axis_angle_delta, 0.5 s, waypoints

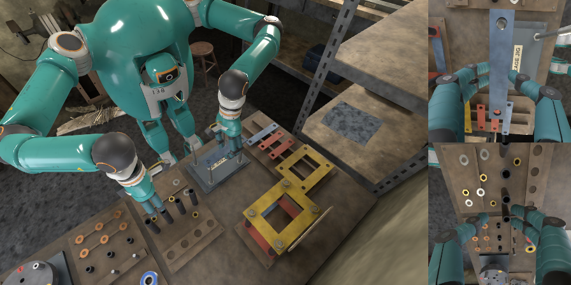R 508 -273 169, 0 0 -100, 100 -1 0, 33, tips 0 -26 145, 12 25 146, -12 25 147. L 498 -4 152, 5 -15 -99, -100 1 -5, 25, tips 0 21 145, 12 -21 146, -12 -21 146. Base. Camera 794 -251 705, -49 34 -80, 62 79 -5

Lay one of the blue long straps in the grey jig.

right position: 0.0 0.0 0.0; gripper: 3.4; thumb: 0.0 0.0 0.0; index: 0.0 0.0 0.0; middle: 0.0 0.0 0.0
left position: 0.1 0.1 -1.2; rotation: -0.16 -0.99 0.00 0.5; gripper: 1.0; thumb: 0.0 -1.7 -0.7; index: 0.0 1.3 -0.4; middle: 0.0 1.4 -0.5
